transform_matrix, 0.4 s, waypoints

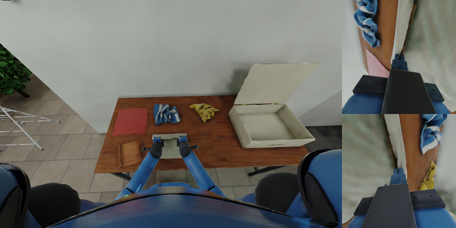R 483 -102 34, 71 0 -71, 71 0 71, 2. L 483 79 34, 71 0 -71, -71 0 -71, 2. Base. Camera 104 -3 874, 60 -2 -80, -4 -100 0
right matrix: 0.004 0.708 0.706 0.483 1.000 -0.001 -0.005 -0.102 -0.002 0.706 -0.708 0.034; gripper: 0.002
left matrix: 0.002 -0.709 0.705 0.483 -1.000 -0.004 -0.001 0.079 0.003 -0.705 -0.709 0.034; gripper: 0.002
base: 0.000 0.000 0.000

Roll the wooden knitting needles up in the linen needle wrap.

right matrix: -0.005 0.707 0.707 0.481 1.000 0.005 0.002 -0.102 -0.002 0.707 -0.707 0.034; gripper: 0.017
left matrix: 0.001 -0.707 0.707 0.481 -1.000 -0.003 -0.002 0.080 0.003 -0.707 -0.707 0.034; gripper: 0.012
